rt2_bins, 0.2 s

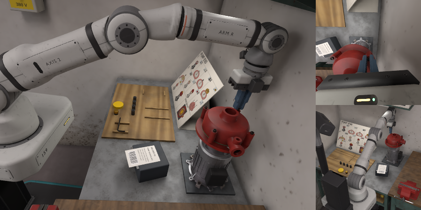R 781 113 293, 0 0 -100, 98 20 0, 8. Base. Camera 507 -429 637, 1 82 -58, 99 7 11

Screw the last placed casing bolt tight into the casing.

0 128 128 128 128 128 122 254 128 128 128
